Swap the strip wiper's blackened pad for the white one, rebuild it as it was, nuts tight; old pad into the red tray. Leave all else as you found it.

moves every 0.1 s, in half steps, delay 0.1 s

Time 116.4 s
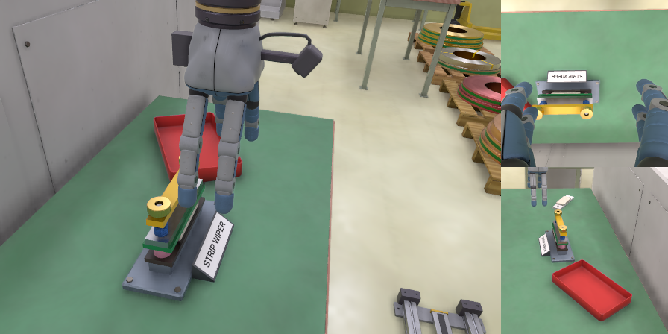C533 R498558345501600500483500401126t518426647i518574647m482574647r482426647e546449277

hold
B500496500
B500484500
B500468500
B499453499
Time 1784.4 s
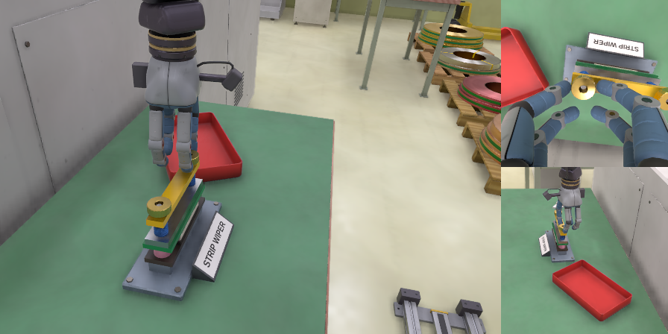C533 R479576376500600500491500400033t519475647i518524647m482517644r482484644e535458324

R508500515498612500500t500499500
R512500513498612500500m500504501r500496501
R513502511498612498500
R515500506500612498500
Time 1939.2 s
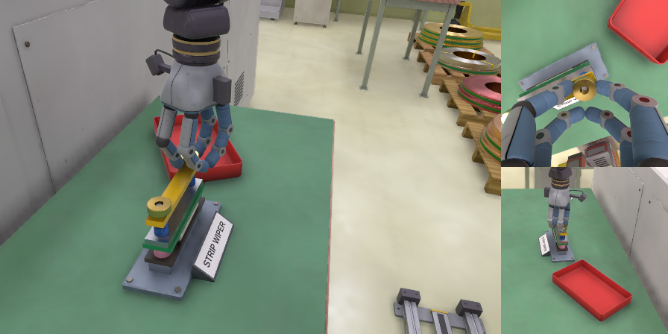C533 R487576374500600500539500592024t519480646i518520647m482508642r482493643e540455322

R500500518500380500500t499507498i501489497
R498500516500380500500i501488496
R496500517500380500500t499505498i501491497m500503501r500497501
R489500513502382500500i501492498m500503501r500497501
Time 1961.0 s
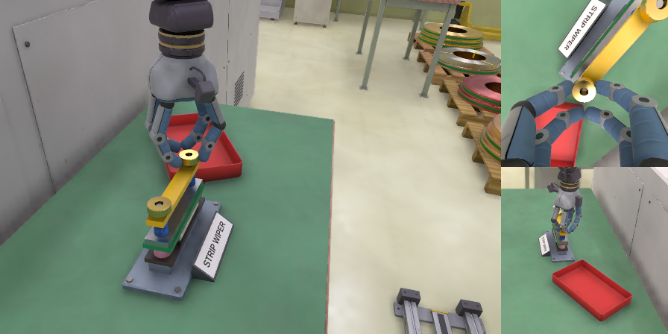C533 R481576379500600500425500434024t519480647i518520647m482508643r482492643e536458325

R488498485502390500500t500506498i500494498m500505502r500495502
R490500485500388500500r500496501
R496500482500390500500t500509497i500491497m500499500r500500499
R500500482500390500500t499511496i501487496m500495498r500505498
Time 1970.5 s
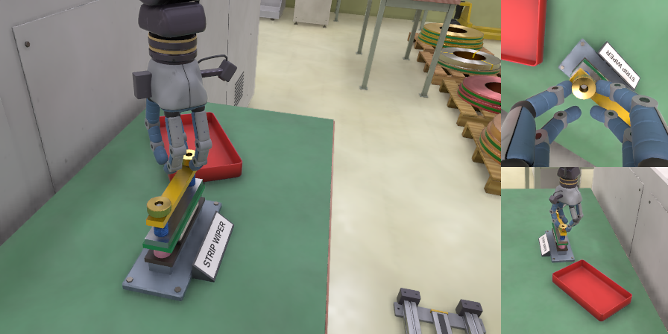C533 R479576373500600500558500418025t518480647i518520647m482515645r482488645e536457322

Ri501487496m500495498r500504498
Rt500507498i501492498m500499500r500501500
R500500500500506500500t500502499i500497499m500502501r500498501
R500500502500514500500t500499500i500501500m500503501r500497501
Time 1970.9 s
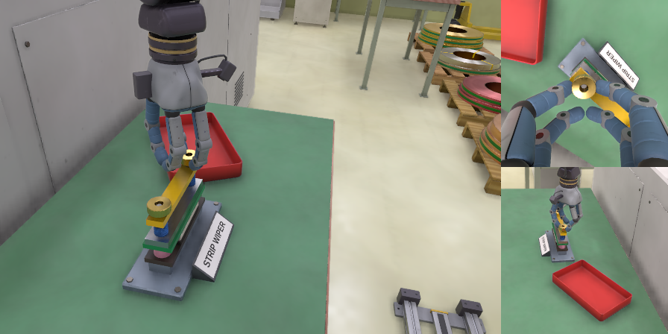C533 R479576373500600500558500418024t519480647i518520647m482510643r482492643e536457322

R498500504500528500500m500503501r500497501
R497500506500544500500t500499500i500501500m500503501r500497501
R497500510500570500500i500501500m500503501
R498500514500592500500t500497500i500503500m500504501r500496501
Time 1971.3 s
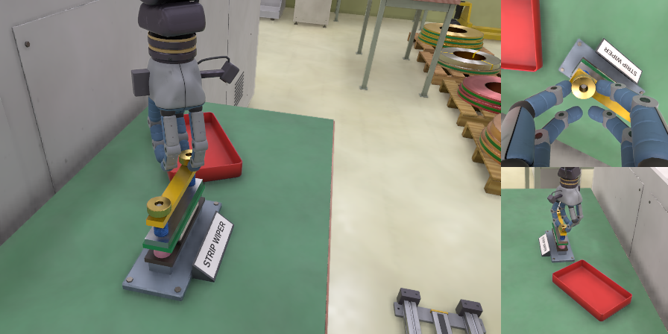C533 R479576374500600500537500407028t519477647i518522647m482513644r482489644e536457323

R500500516498604500500t500494500i500506500m500510501r500490501
R502500516498608500500i500507499m500512501r500486501
R506500515498608500500t500497499i500504499m500511501r500488501
R508500513500608498500i500502500m500507501r500492501
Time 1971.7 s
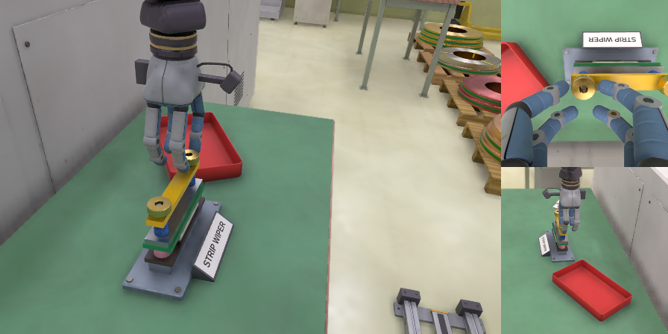C533 R479576377500600500465500406039t519472647i518527647m482522646r482479646e535458325

R510500513500608498500r500496501
R511502511500608500500
R515500508498608500500r500498500
R517500504498608500500m500501500r500499500
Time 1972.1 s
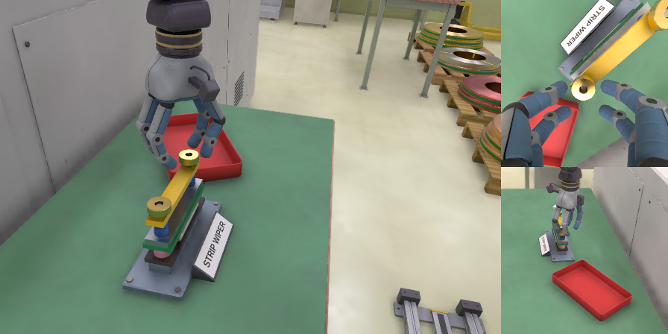C533 R481576380500600500410500456041t519472646i518528647m482527646r482473647e536458326

R516500502500606500500
R516500500500606500500
R516500496500608500500
R515500494498608500500
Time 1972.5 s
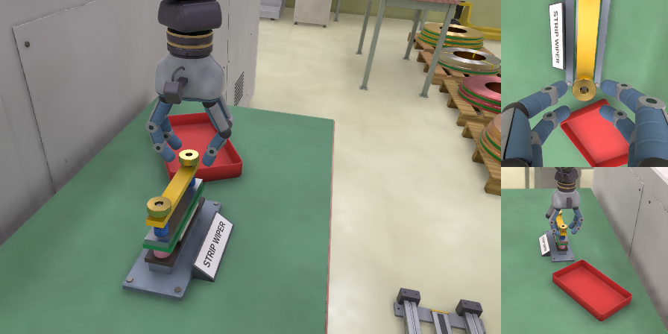C533 R485576380500600500404500529041t519472646i518528647m482528646r482472646e538457325

R513500490498608500500
R511500489498608500500
R508500485500608500500
R506502485500600498500
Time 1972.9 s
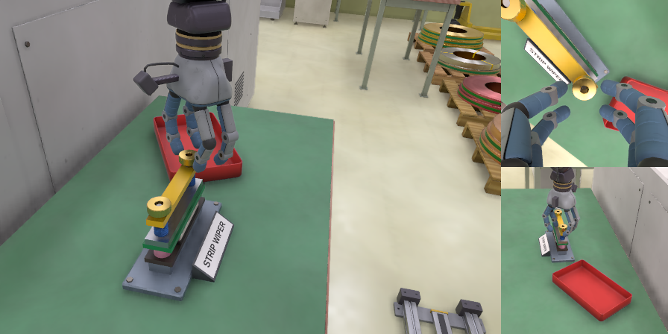C533 R487576378500600500442500582041t519472646i518528647m482528646r482472646e540456324

R503500490500564498500
R500500496500526500500
hold
hold
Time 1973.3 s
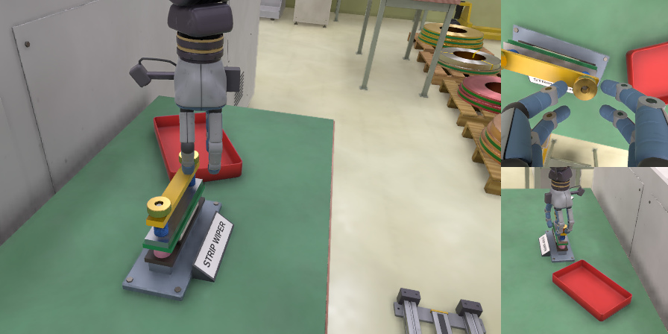C533 R488576376500600501486499599041t519472646i518528647m482528646r482472646e540455323

Rt500501500i500498500m500499500r500501500
Rt500504500i500494500m500495500r500505500
Rt500508500m500492500
Rt500504500i500495500m500496500r500505500
Rt500504500i500495500m500496500r500505500
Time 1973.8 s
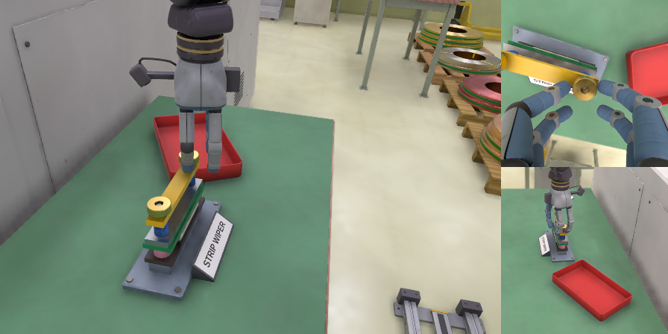C533 R488576376500600501486499599029t519478646i518523647m482522646r482477646e540455323

Rt500504500i500495500m500496500r500505500
Rt500501500i500498499m500499500r500501500
Rt500504499i500492497m500494498r500505498
Rt500508497i500486495m500489496r500511496
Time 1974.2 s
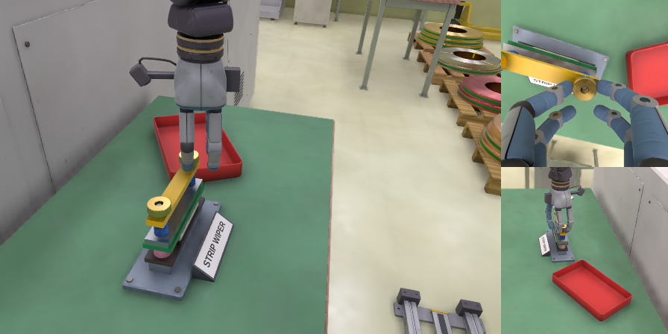C533 R488576376500600501486499599027t519479647i518522647m482520646r482480646e540455323

Rt500510496i500483494m500486495r500514495
hold
R500500502500492500500t500511497i500481494m500492498r500508498
R500500504500478500500m500496499r500504499
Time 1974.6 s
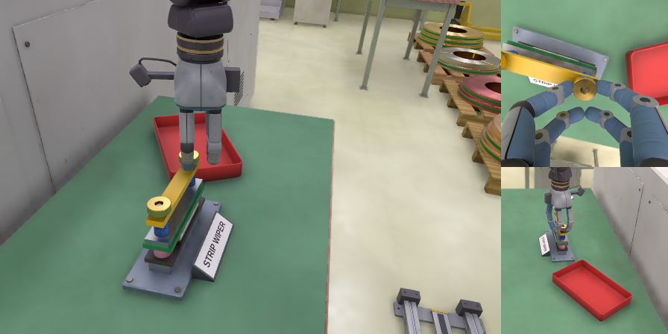C533 R488576376500600501486499599024t519481646i518521646m482507642r482493642e540455323

R499498506500458500500i500482494
R497500508500438500500i500483494m500498499r500502499
R493500511500416500500t499509497i500485495m500501500r500499500
R493500513500400500500t499507497i500488496m500503501r500497501
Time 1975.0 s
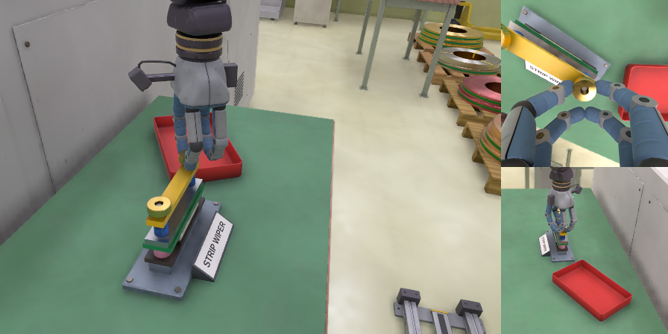C533 R487576378500600500454500589023t520481646i518520647m482507642r482493642e540456324

R491500513502392500500t498505498i500491497m500505502r500495502
R489500509502390500500t499505498i500492498m500505502r500495502
R485500506502388500500t499506498i500490497m500502501r500498501
R482500504500388500500t500508498i501489497m500499500r500501500
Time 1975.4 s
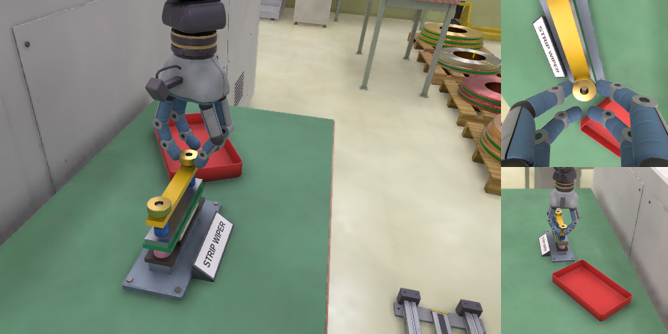C533 R484576380500600500403500525025t519480646i518521647m482512644r482488644e538457325

R482500500500388500500t500510497i501486495m500495498r500504498
R484500500502390500500t499511496i501485494m500494497r500506497
R483500496502390502500t499511496i501486495m500496498r500504498
R485500492500390502500t499508497i501489497m500501501r500499501
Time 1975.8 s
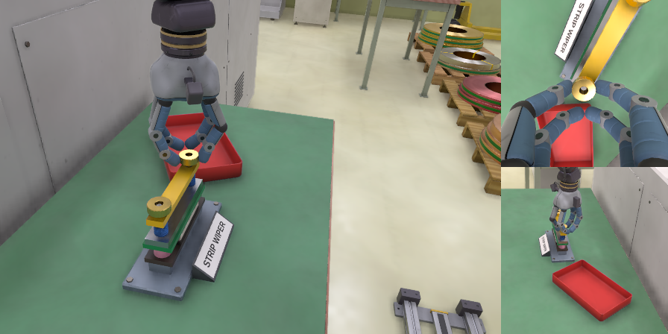C533 R482576380500600500409500459023t519480646i518519646m482507642r482492642e536458326

R485498492500390502500i501490497m500502501r500498501
R488500487502388500500i501491497m500503501r500497501
R492498485502388500500i501490496m500502500r500499500
R494500483502390500500t499509497i501489497m500501500
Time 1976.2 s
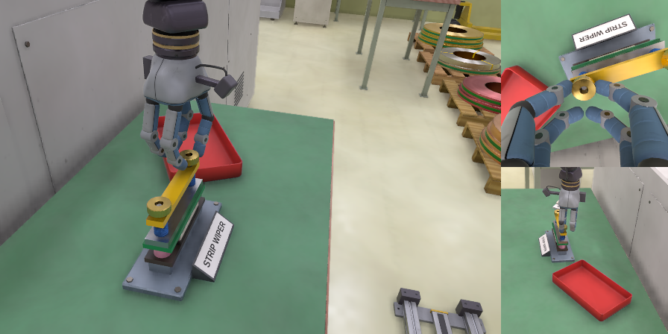C533 R479576377500600500473500404024t519479647i518520647m482510643r482490643e535458324

R500500482500390500500t499511496i501487496m500497499r500502499
R500500484500392502500t499513496i501485495m500495498r500505498
R502500486500408500500t499511496i501486495m500497499r500503499
R503500490500430500500i501486495
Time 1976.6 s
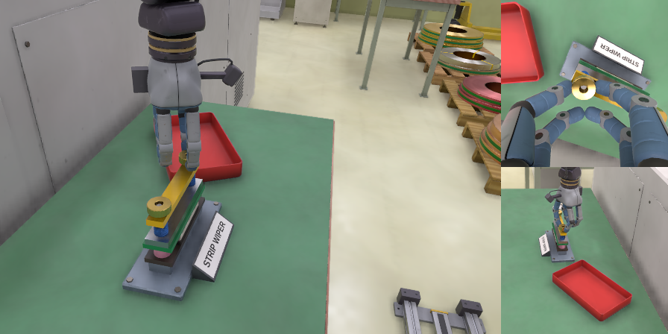C533 R480576374500600500543500410024t519480647i518520647m482507642r482493642e536457323

R499500492500460500500i501486495m500499500
Ri501487496
Rt499510497i501488496m500500501r500499500
Ri501488496m500501500
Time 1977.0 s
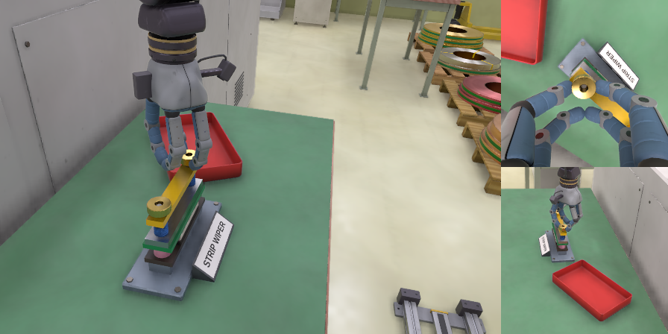C533 R480576373500600500558500418024t519480647i518520647m482507643r482492642e536457322

Rt500507497i501491497
R500500500500506500500t500503499i500497499m500500499
R500500502500514500500t501500500i500501500
R498500504500528500500t500499500
R497500506500544500500i500501500m500501501r500499500
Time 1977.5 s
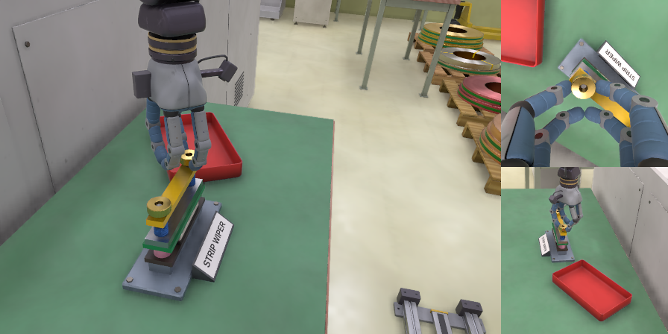C533 R479576374500600500549500413027t519478647i518521647m482507642r482492642e536457322

R497500510500572500500t500499500i500501500m500502501
R498500514500594500500t500498500i500503500m500504501r500497501
R500500516498608500500t500494500i500506500m500511502r500489502
R502500516498610500500t500493500i500506500m500516503r500485503
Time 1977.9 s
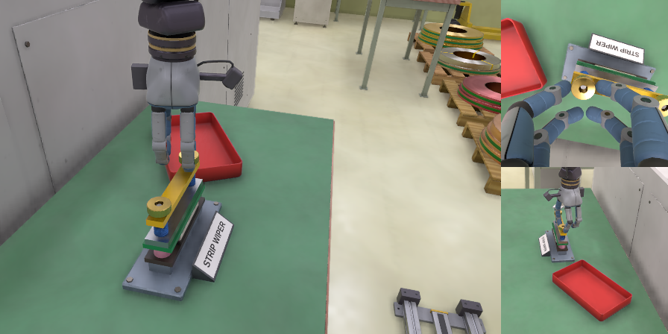C533 R479576376500600500492500400033t519475647i518524647m482512643r482489643e535458324

R506500515500610500500t499496500m500515503r500485503
R508500515500610500500t499500500r500490502
R512500513498612500500m500506501r500494501
R513502511498612500500r500497501
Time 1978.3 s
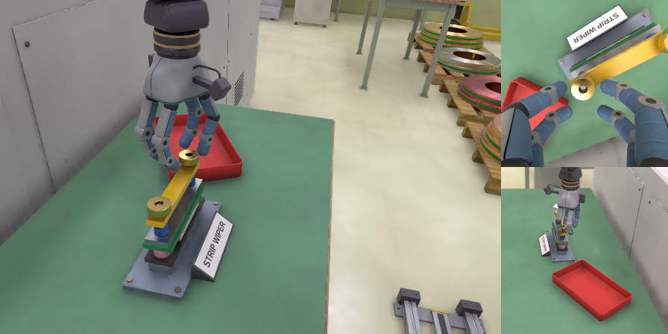C533 R480576379500600500424500435040t518472647i518528647m482526646r482474646e536458325

R515502508498610498500
R517500504500610498500
R516500502500610500500r500499500
R516500498500610500500
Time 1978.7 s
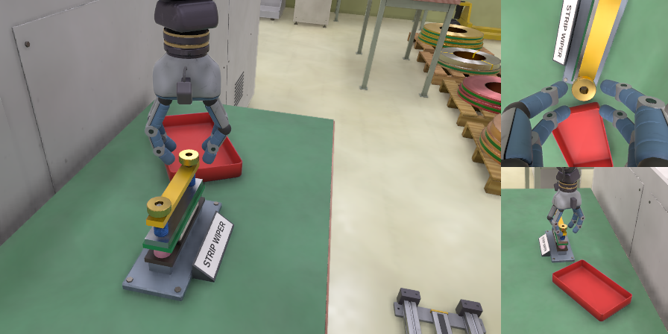C533 R484576380500600500400500506040t518472647i518528647m482527646r482472647e537458325

R516500496498612500500
R515500492498612500500
R513500488500610500500
R511500487500610500500
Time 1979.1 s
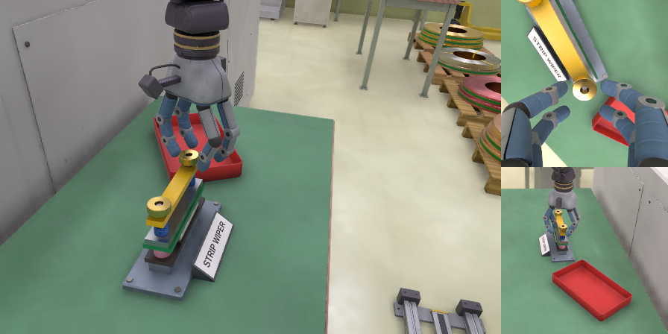C533 R487576379500600500433500575040t518472647i518528647m482527646r482472647e539456324

R508500485498610500500
R504500483498612500500
R500500484498610498500
R498500482500610498500
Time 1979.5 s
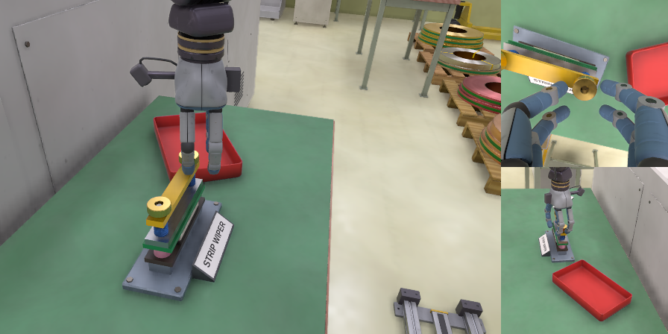C533 R488576375500600500505500600040t518472647i518528647m482527646r482472647e540455323

R496500484500610500500
R492500485500612500500
R488500487498612500500
R487502489498610500500
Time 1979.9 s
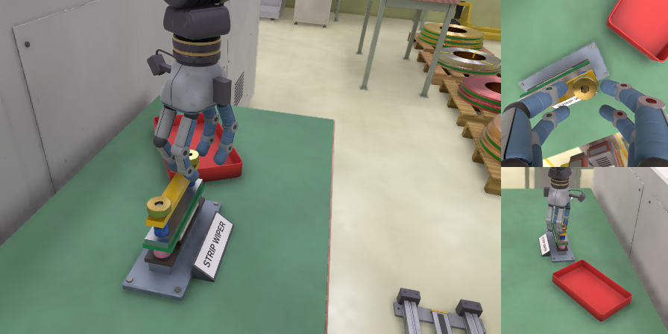C533 R487576373500600500567500575040t518472647i518528647m482527646r482472647e540455321

R485500492500610500500
R483500496500610500500
R484500498498612500500
R484500500498604500500
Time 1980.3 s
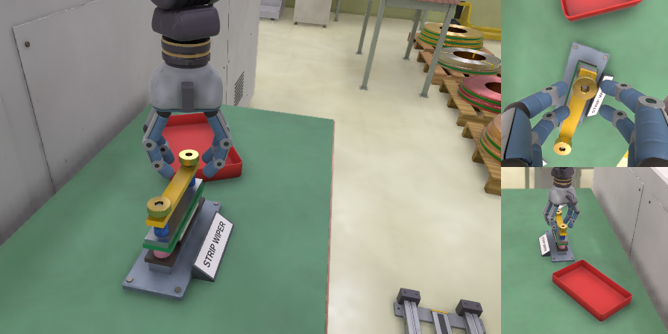C533 R483576371500600500600500497040t518472647i518528647m482527646r482472647e538455321

R490500501500568500500
R496500500500528500500
hold
R500500500
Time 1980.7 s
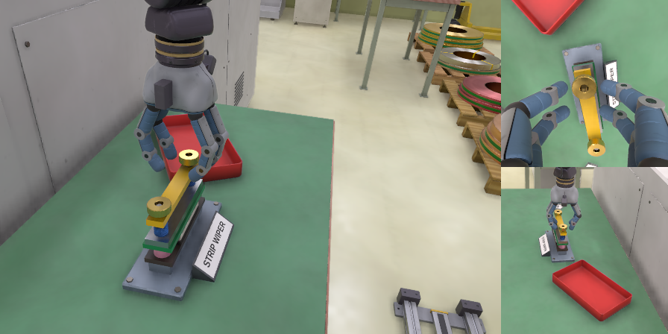C533 R482576371500600500594500467040t518472647i518528647m482527646r482472647e537456321

Rt500503500i500498500m500499500r500502500
Rt500506500i500494500m500496500r500505500
Rr500508500
Rt500506500i500494500m500496500r500505500
Rt500505500i500494500m500496500r500505500
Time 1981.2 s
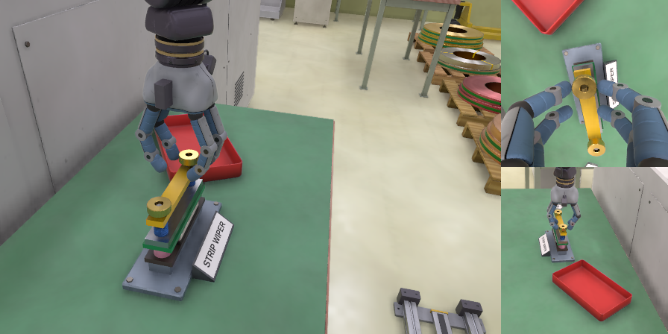C533 R482576371500600500594500467029t518478647i518523647m482524646r482478647e537456321

Rm500496500r500504500
Rt500500499i500499499m500496500
Rt500504498i500495498m500498499r500502499
Rt500509497i500489496m500493498r500508497
Rt500513496i500483494m500487495r500513495
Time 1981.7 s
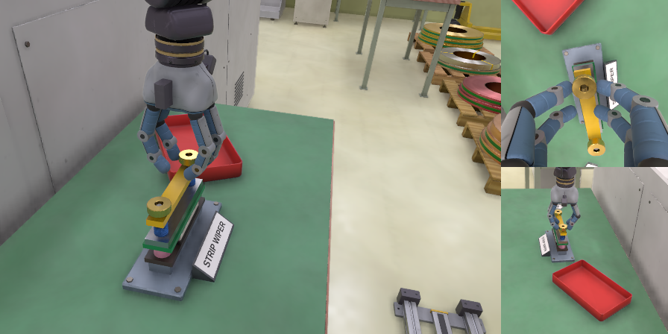C533 R482576371500600500595500467026t518479647i518521647m482519646r482482646e537456321

R500500500500498500500t500514496i500481494m500487496r500514495
R502500500500490500500
R504500500500478500500i500482494r500504499
R508500499500458500500t500511497i500485495m500501501r500499501
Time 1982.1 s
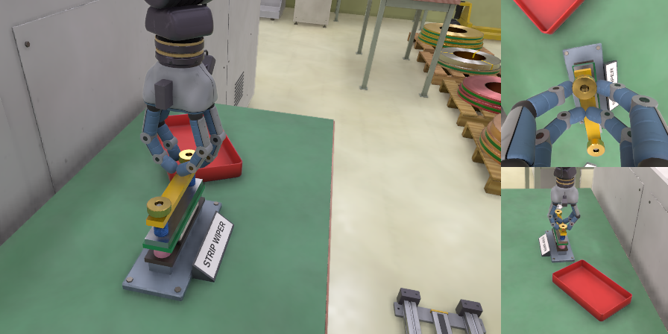C533 R482576371500600500596500472024t518480647i518520647m482508642r482494642e538456321

R510500499502440500500t500509497i500488496m500504501r500495502
R512500501502416500500t500507497i500491497m500507502r500493502
R515500504502398500500t500505498i500493498m500508502r500492502
R515500506500388500500i500494498m500507502r500493502
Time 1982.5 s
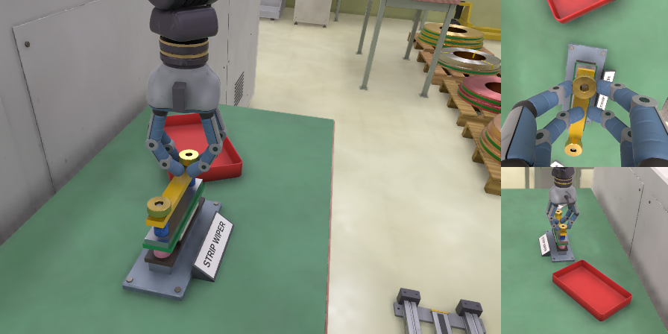C533 R484576371500600500600500509024t519480647i518521647m482511643r482491643e538455321

R515498510500386500500i500491498m500502501r500498501
R514500513500386500500t499510497i500485495m500495498r500505498
R512500513502388500500t499512496i500481493m500489496r500511496
R508500515502388500500t499513495i501481493
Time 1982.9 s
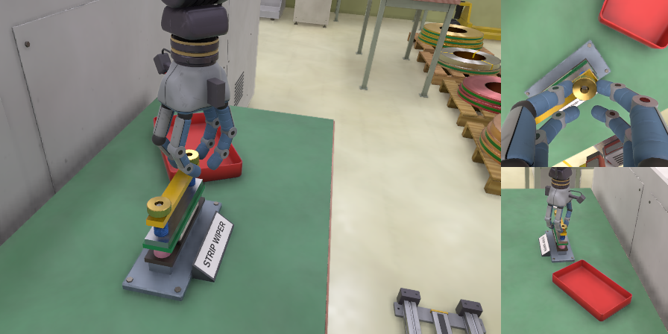C533 R487576373500600500556500583025t519480647i518521647m482514644r482488644e540455322

R504498516500386500500m500494498r500506498
R500500518500386500500t500511497i501484495m500501501r500500501
R500500516500386500500t500509497i501487496m500504502r500497502
R498500516500386500500t499507498i501489497m500505502r500495502
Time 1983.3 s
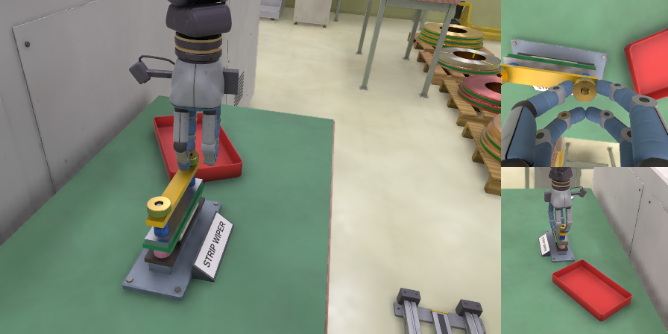C533 R488576377500600500481500598024t519481647i518520647m482508642r482493642e540456323

R491500513500386500500t499506498i501491498m500506502r500494502
R491500513502386500500t499505498i501493498m500506502r500493502
R487500510502388502500t499504499i501494499m500506502r500494502
R483500506500388502500i501494498
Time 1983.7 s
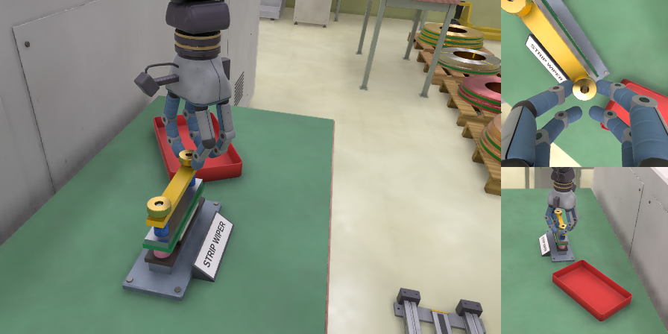C533 R486576379500600500417500556025t519480647i518521647m482515645r482487645e538457325

R483500506500386500500t499507498i501490497m500499500r500501500
R482500502502386500500t500508497i502488496m500496498r500504498
R482498500502386500500t500509497i502489496m500495498r500505498
R483500494502388500500i502490497m500497499r500503499
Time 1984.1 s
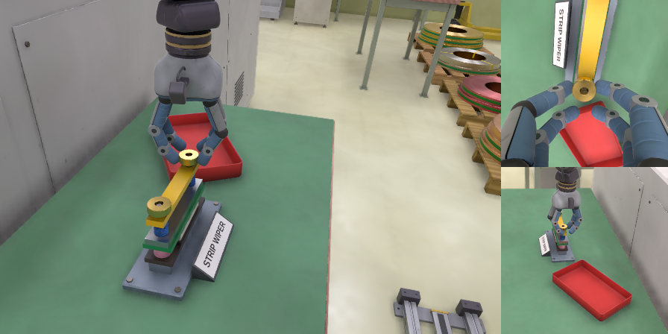C533 R483576380500600500400500490025t519480647i518520647m482516645r482486645e537458326

R485500490500388500500i502489497
R485498490500386502500i502490497
R486500487500386502500i502490497
R490500485502388502500t499508497i502491497m500501500r500499500
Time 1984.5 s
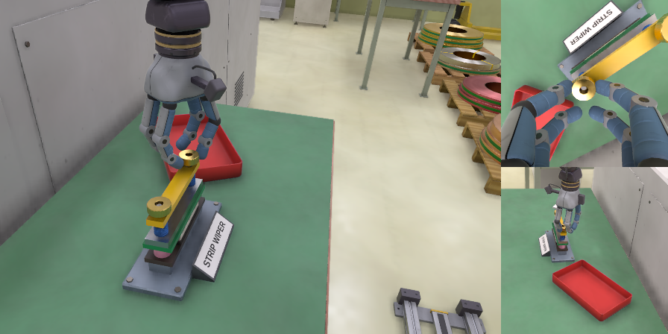C533 R480576378500600500445500417024t520480647i518520647m482513644r482489644e535458325

R492500485502388502500t498507498i502492498m500502501r500498501
R500500482502386500500i503493498
R502500482500390500500t499508497i503491497m500501500r500499500
R504500485500408500500i503491497
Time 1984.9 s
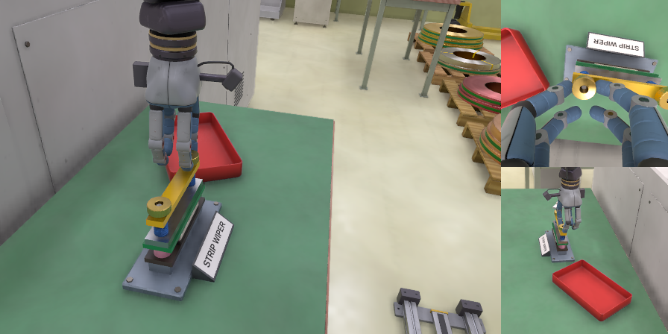C533 R479576375500600500520501402025t518479647i518520647m482514645r482488645e536457323

R503500490500430500500i503491497
R501500492500460500500t499510497i503489496m500498499r500502499
Rt499512496i503485495m500494498r500506498
Rt499514495i503483494m500492497r500508497
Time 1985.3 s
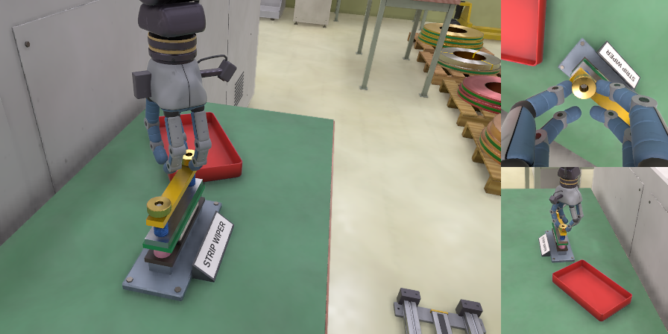C533 R479576373500600500558500418024t519480647i518520647m482514644r482488644e536457322

Ri503483494
Rt500510497i502488496m500498499r500502499
R500498500500506500500t500503499i501496499m500502501r500498501
R500498502500514500500t500499500i500501500m500503501r500497501
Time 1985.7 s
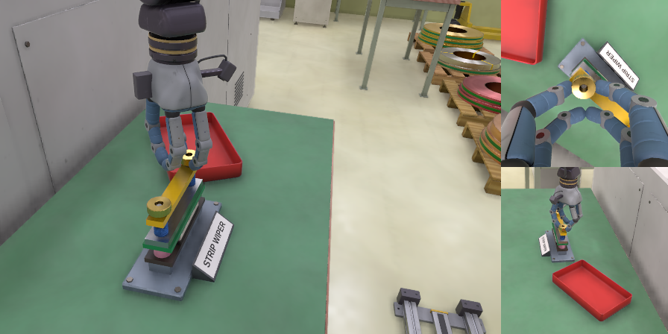C533 R480576373500600500558500418024t518480647i518519647m482508642r482494642e536457322

R498500504500528500500m500504501r500496501
R497500506500544500500i500501500
R497500510500572500500t500499500i500501500m500503501r500497501
R498500514500596500500t500497500i500503500m500504501r500496501
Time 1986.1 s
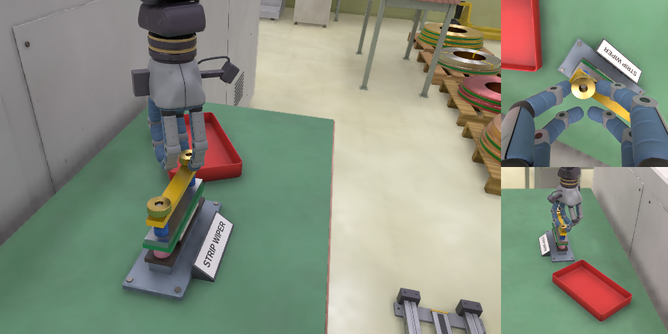C533 R479576374500600500536500407028t518477647i518521647m482512643r482490643e536457323

R500500516498610500500t500494500i500507500m500510502r500489502
R502500518498614500500t500494499m500512502r500486502
R506500517498614500500t500497499m500511502r500487502
R508502515500612498500m500508502r500491502
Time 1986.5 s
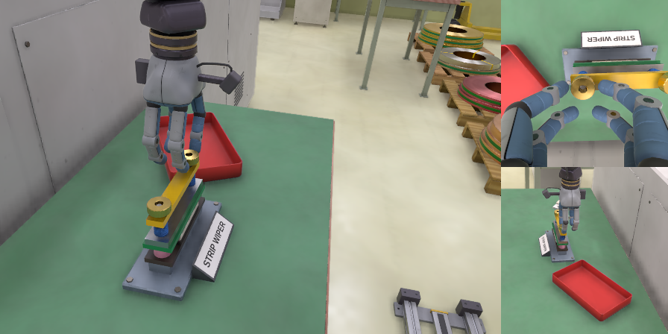C533 R479576377500600500462500408040t518471647i518527647m482521645r482479645e535458325

R512500513500612498500
R513500511498614500500r500497501
R517500506498614500500
R517502504500612500500m500501500
